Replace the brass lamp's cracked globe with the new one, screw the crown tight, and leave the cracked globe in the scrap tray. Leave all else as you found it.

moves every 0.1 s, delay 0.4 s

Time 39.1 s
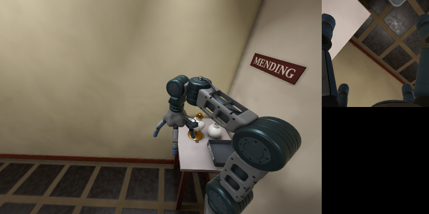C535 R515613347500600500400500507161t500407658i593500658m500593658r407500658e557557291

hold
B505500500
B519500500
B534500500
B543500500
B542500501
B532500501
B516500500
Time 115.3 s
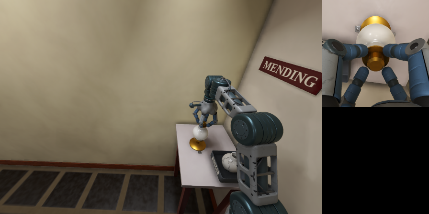C535 R564624383500600500552500585042t500470658i530500657m500530657r469500658e570567312

R499501500500444500500
R499501500499444500500t500505500i496500501m500496501r506500500
R500500500499444500500
R500501500500445500500t500506499i495500500m500496500r506500499
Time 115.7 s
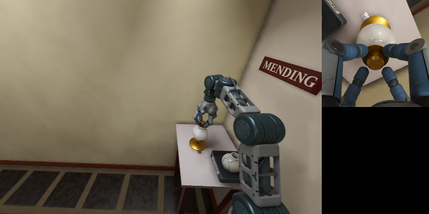C535 R564624383500600500473500596042t500470658i530500657m500530657r469500658e573568313

R500500500500451500500t500506500i494500500m500495500r506500500
R501500499500458500500t500505500i494500500m500494500r506500500
R499500500500469500500t500504500i494500500
R500500500499480500500t500501500i494500500m500495500r501500500
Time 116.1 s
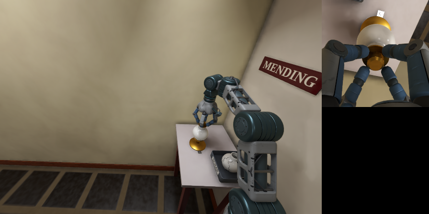C535 R564624383500600500411500545036t500473658i528500658m500528658r473500658e574568315

R500500500499495500500t500504498i494500497m500494497r507500497
R499501500500509500500t500511495i483500491m500483491r518500491
R500500500500524500500t500518490i474500484m500475485r527500484
R500500500500535500500t500514493i479500488m500480489r522500488
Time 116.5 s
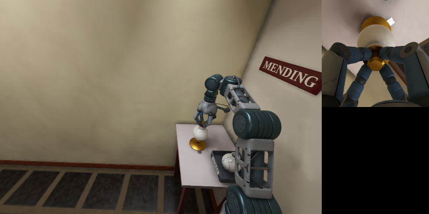C535 R565624383500600501401500485026t500479658i523500658m500523658r478500658e574568317

R500500500500545500500t500514493i478500488m500479489r523500488
R500499500501552500500t500516492i475500486m500476487r525500486
R499499500500555500500t500518491i473500484m500473485r528500484
R500500500500556500500t500519490i471500483m500472484r529500483
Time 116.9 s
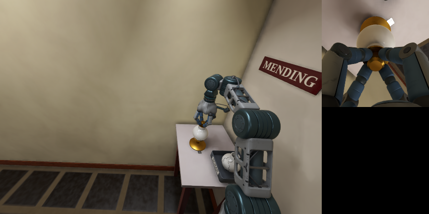C535 R564624383500600500400500494022t500480657i521500657m500521657r480500657e573568317

R499500500500556500500m500472483
R500499500501556500500
R500499501500556500500
R500499501500555500500e498504499
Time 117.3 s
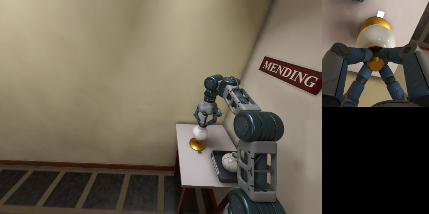C535 R564624383500600500421500561022t500480657i521500657m500521657r480500657e573568315

R500499501500555500500e500508500
R500499501501556500500
R500499501500556500500
R500499501500556500500
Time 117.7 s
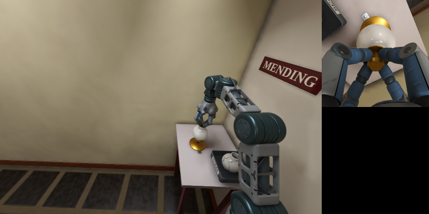C535 R564625383500600500492500600022t500480657i521500657m500521657r480500657e572567312

R500500501501556500500
R500500501501556499500
R500499501500555499500
R500500501500555500500
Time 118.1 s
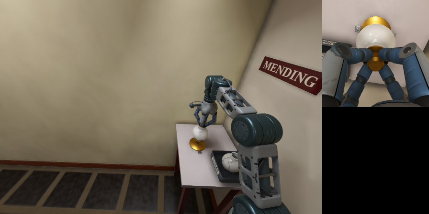C535 R564625383500600499567500574022t500480657i520500657m500521657r480500657e571569312

R500500500500556500500
R500499500500556499500e491499506
R500500500500556499500
R500499500500554499500t500515493i477499487m500477488r524499487
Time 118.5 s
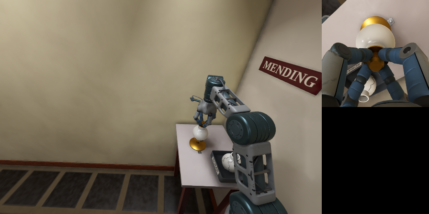C535 R564625383500600500600500501022t500480657i520500657m500521657r480500657e567568314

R500499500500546500500t500506498i491500496m500491496r509500496
R500500500500535500500t500499500i501500500m500501500r499500500
R500500500500520499500t500497500i503500500m500503500r497500500
R500500500t500495500i505500500m500505500r495500500
